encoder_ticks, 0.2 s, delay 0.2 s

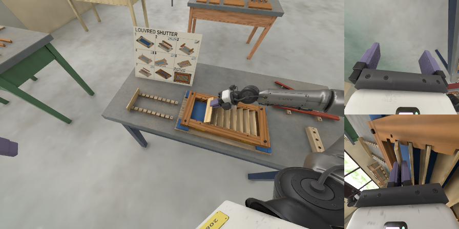R joints 53 97 -79 120 -73 24 54, 403 -431 63, 54 46 -71, -54 -46 -71, 5. L joints 117 56 -103 101 107 -97 45, 500 323 290, 0 0 -100, 0 -100 0, 94. Torso joints 307. Base. Head -33 60. Camera 216 -37 587, 42 -27 -87, -55 -84 0
2648,3151,1148,3412,1222,2316,2662,5,3384,2686,878,3202,3264,944,2557,94,307,0,0,2048,1672,2730

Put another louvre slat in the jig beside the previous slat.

2626,3087,1148,3386,1126,2292,2746,0,3384,2686,878,3202,3264,944,2557,94,307,0,0,2048,1672,2730
